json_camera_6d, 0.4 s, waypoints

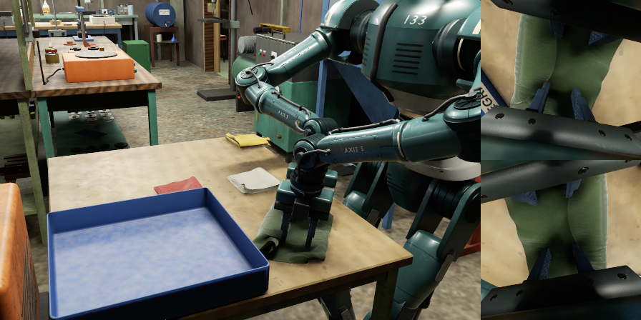R 148 134 1024, -14 94 31, -96 -20 17, 41. L 121 167 939, -10 88 46, 96 21 -20, 42. Base. Camera 518, 2 -93 -37
{"right": {"position": [0.148, 0.134, 1.024], "rotation": [-0.223, 0.278, -0.934, -0.965, -0.199, 0.171], "gripper": 0.041}, "left": {"position": [0.121, 0.167, 0.939], "rotation": [0.267, -0.421, 0.867, 0.959, 0.206, -0.195], "gripper": 0.042}, "base": [0.000, 0.000, 0.000]}

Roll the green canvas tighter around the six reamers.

{"right": {"position": [0.149, 0.138, 1.026], "rotation": [-0.223, 0.282, -0.933, -0.966, -0.196, 0.171], "gripper": 0.043}, "left": {"position": [0.123, 0.172, 0.939], "rotation": [0.265, -0.422, 0.867, 0.960, 0.199, -0.196], "gripper": 0.043}, "base": [0.000, 0.000, 0.000]}
